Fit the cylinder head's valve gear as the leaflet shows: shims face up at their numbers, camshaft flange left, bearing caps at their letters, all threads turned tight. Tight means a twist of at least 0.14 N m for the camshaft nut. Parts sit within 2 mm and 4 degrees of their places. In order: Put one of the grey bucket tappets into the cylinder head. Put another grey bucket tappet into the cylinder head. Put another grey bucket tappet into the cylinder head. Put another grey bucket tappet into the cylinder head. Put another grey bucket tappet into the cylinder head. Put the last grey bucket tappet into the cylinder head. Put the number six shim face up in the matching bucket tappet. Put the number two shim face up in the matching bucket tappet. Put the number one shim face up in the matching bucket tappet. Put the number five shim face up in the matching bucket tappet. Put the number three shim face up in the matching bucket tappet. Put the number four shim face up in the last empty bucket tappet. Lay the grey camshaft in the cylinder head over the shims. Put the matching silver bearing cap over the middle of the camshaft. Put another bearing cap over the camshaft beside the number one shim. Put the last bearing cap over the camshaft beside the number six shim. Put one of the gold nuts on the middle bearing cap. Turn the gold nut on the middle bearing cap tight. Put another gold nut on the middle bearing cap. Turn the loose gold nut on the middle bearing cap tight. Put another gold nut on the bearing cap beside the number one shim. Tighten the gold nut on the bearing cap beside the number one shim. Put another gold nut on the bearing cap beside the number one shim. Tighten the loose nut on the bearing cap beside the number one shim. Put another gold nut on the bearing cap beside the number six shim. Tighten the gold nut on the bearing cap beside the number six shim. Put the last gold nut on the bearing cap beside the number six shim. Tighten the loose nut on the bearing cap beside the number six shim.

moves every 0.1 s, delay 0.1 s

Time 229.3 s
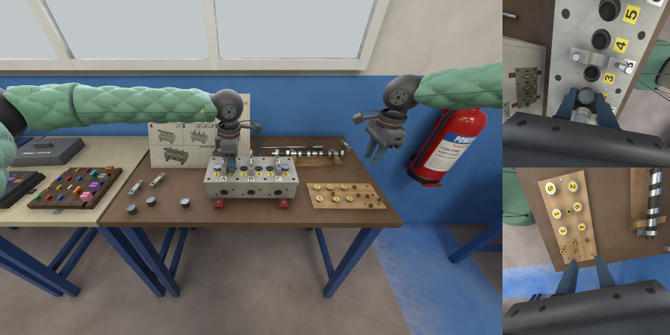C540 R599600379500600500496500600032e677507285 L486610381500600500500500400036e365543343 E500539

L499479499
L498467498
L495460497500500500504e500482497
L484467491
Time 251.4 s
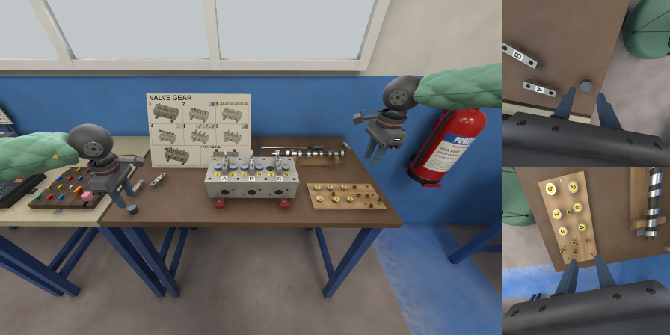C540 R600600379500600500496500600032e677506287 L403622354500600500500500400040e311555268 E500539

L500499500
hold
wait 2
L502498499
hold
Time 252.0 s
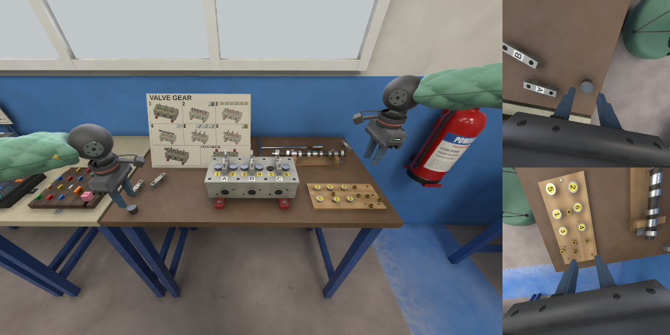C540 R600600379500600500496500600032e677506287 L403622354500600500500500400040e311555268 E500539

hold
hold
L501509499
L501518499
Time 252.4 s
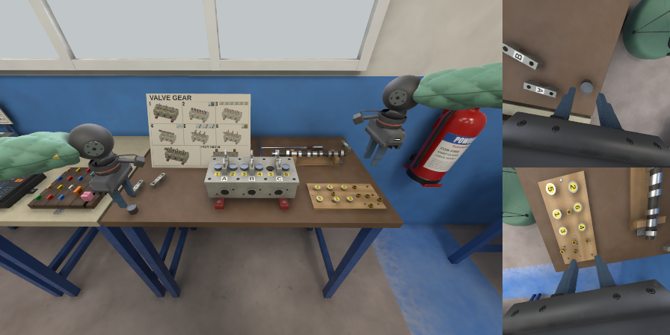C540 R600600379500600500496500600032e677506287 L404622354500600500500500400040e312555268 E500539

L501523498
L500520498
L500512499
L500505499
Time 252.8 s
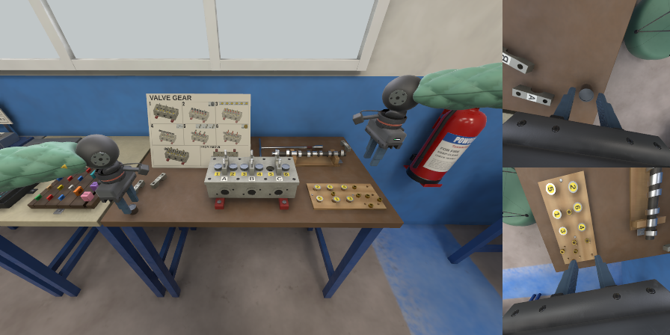C540 R600600379500600500496500600032e677506286 L404630354500600500500500400040e312557269 E500539

hold
hold
L501498499500500500460
hold
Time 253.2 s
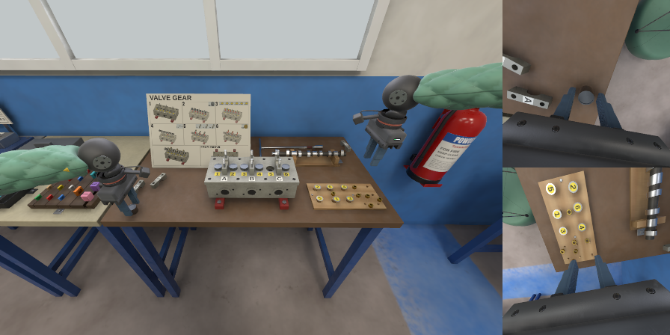C540 R600600379500600500496500600032e677506287 L404632354500600500500500400040e312557269 E500539

hold
hold
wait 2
L503490500
L509480501
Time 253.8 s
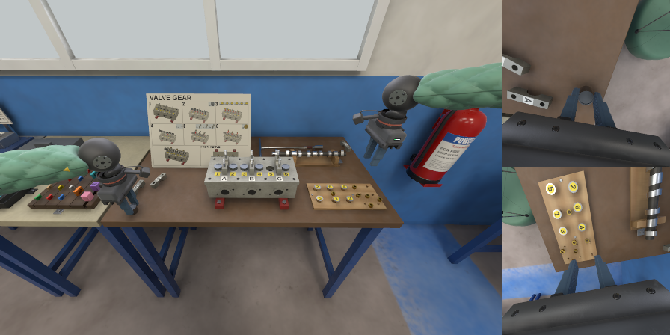C540 R600600379500600500496500600032e677506286 L404632354500600500500500400027e312557269 E500539

L524474505e509491527
L537474508e514489541
Re498501505 L546472511e519487550
L548472510e521487550
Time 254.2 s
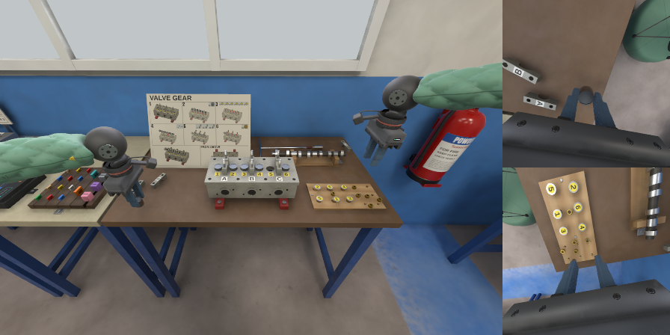C540 R600601379500600500496500600032e677507287 L413623356500600500500500400027e315555278 E500539

L548472509e524488550
L549469510e526485550
L547471510e528485548
L548471510e533484549
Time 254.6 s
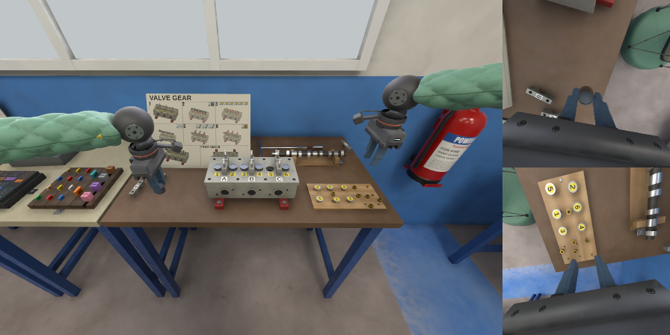C540 R600601379500600500496500600032e677507286 L432612360500600500500500400027e323548297 E500539

L549472510e534483547
L548472510
L548471510
L546473510
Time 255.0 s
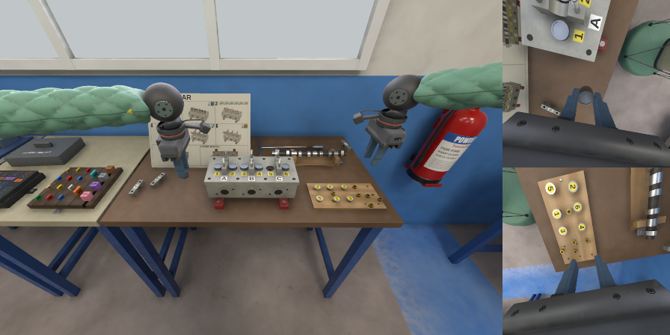C540 R600600379500600500496500600032e677507286 L453600365500600500500500400027e337540316 E500539

L549475511e542484540
L551479511e545484539
L552485511e547489538
L553490511e550493537
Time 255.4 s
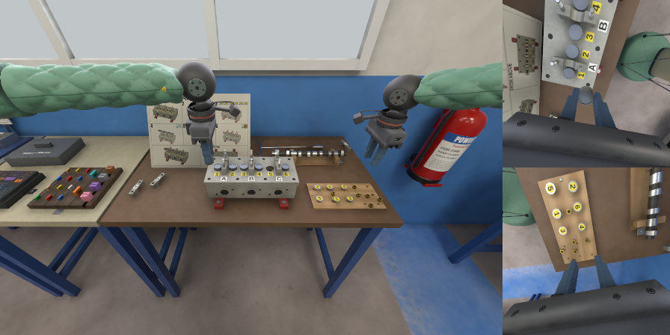C540 R600600379500600500496500600032e677507286 L473591370500600500500500400027e353533331 E500539

L554496512e550496535
L553500512
L552504511
L551509511
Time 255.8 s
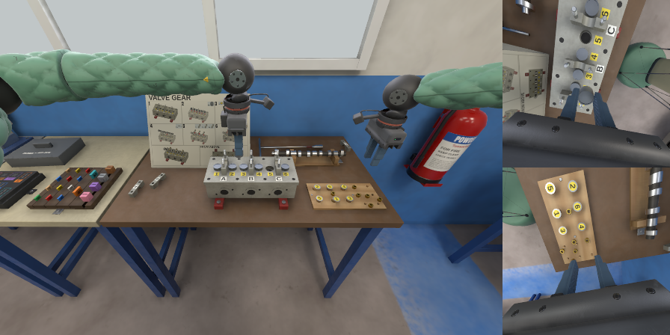C540 R599600379500600500496500600032e676507286 L495589375500600499500499400027e373530345 E500539

L547518510
L539527508e543515521
L523527505e526514513
L510523502
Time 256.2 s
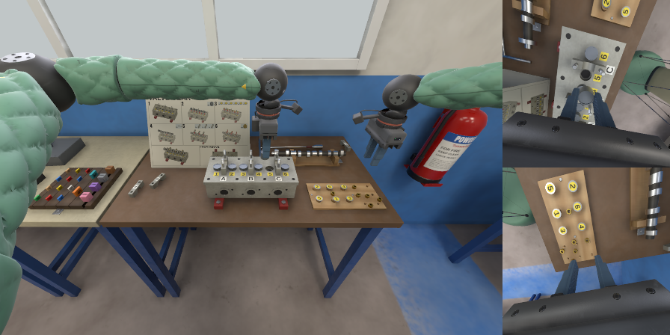C540 R599600379500600500496500600032e676506285 L515596380499600499500499400027e391533355 E500539

L500513500
L498505499
hold
hold
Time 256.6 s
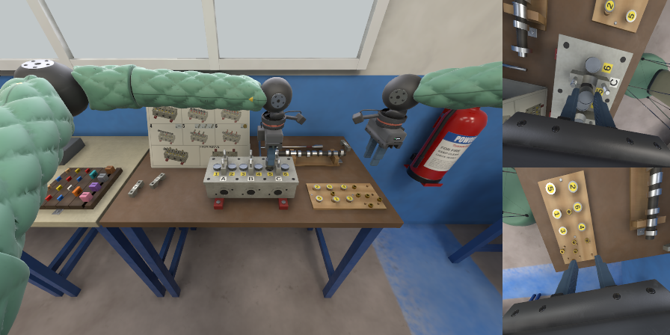C540 R599600378500600500496500600032e676506285 L518603381500600500500500400027e394536357 E500539

hold
hold
hold
hold
hold
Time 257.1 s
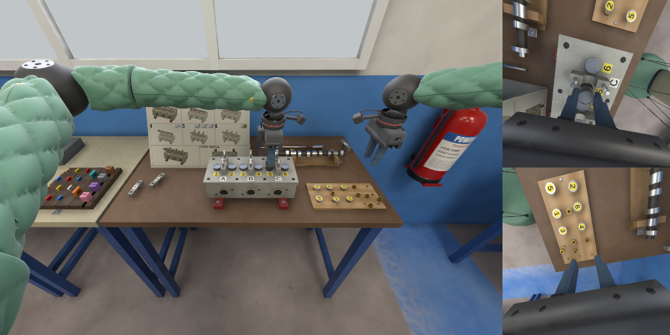C540 R599600378500600500496500600032e676506285 L518603381500600500500500400027e394536357 E500539

L498499498
hold
hold
L499498499
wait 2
L500504499
L500509499
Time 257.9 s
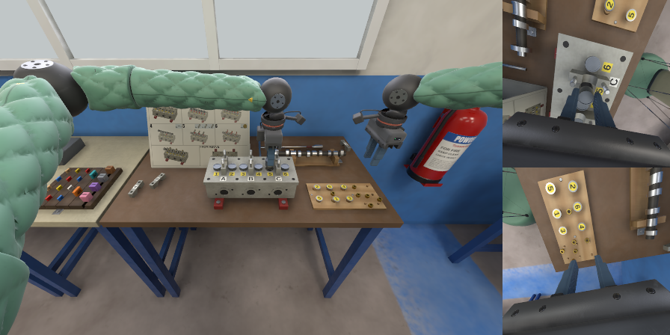C540 R599600378500600500496500600032e676506285 L517603381500600500500500400027e393536357 E500539

L500511499
L500510499
L499509499
L499508499
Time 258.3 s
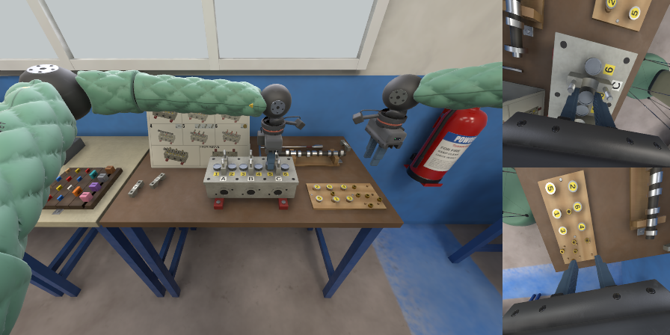C540 R599600378500600500496500600032e676506285 L518607381500600500500500400027e394539357 E500539

L499504499
hold
hold
R490505498 L499499499500500500510
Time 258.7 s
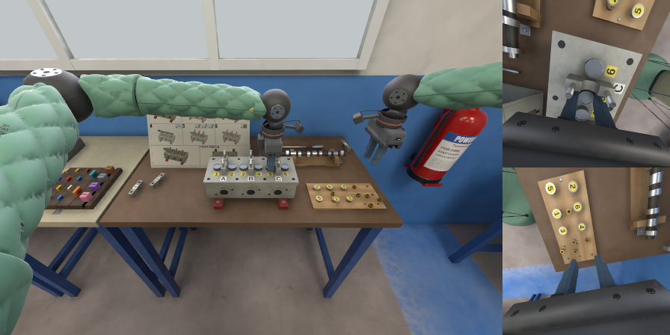C540 R599600378500600500496500600032e676506285 L518610381500600500500500400027e394540357 E500539

R479513498 L499497499500500500509
R466522499 L498488499
R457527499 L495477499
R454530498 L484466499
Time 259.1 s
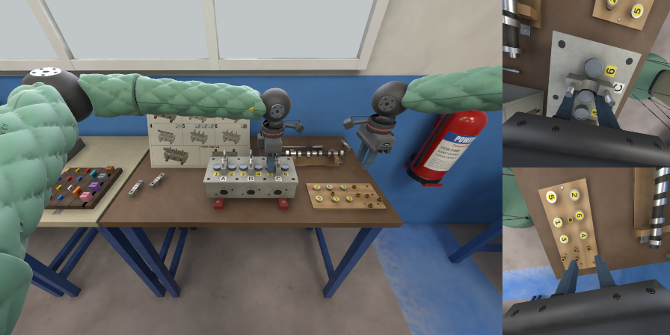C540 R591606378500600500496500600032e672504292 L518608381500600500500500400036e394540357 E500539

R455531497e471502546 L471460498500501500500
R468526497 L458468497
R482521498 L449478498500502500540e458495479
R493513499 L444489498500502500540e455500476
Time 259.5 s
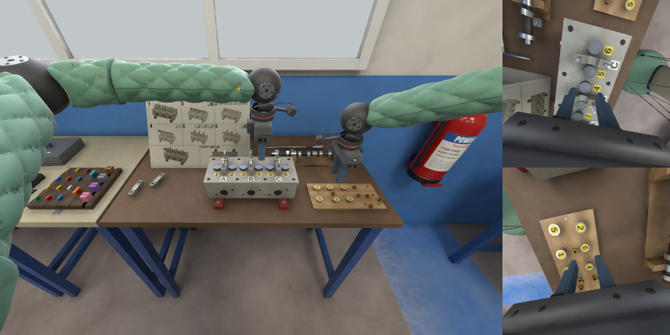C540 R575619377501600500496500600032e661503308 L508595380500600500499500400036e384534352 E500539

L443495498500501500540e454504474
L442500498500501500525e456509473
L442503498e458512472
L442507498500502500500e459512470
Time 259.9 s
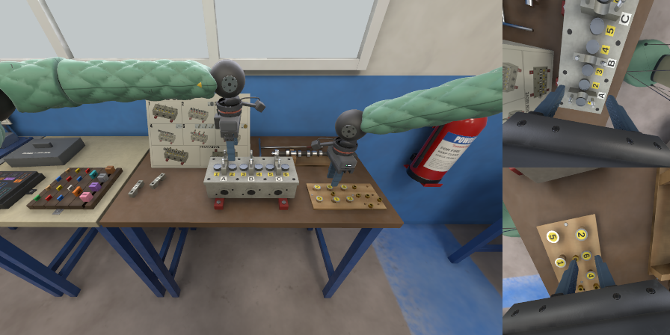C540 R574623378500600500496500600032e660504310 L485593380500600500497500400082e364534340 E500539

L442511498
L445514498500501501500
L445516498500501501500
L446516498
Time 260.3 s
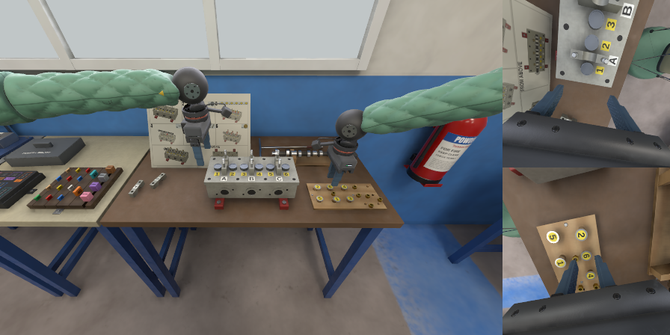C540 R574622378500600500497500600032e661505310 L461597379500600500495500400082e346539326 E500539

R500499499 L445518499500501500500e469515466
L445518499500502500500e472513466
L447517498e474512466
L445518498500501500500e477512466
